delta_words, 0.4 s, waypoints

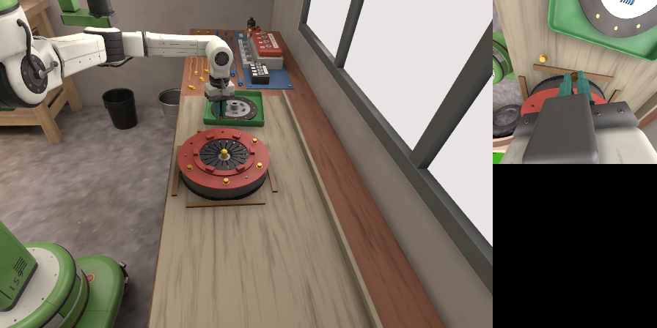R -66 570 885, 0 100 0, 89 0 45, 13. Base. Camera 696, 4 68 73, 100 -6 0

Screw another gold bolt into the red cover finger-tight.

R right 11 up 26 near 49 ccw 40 close 5 B500500500
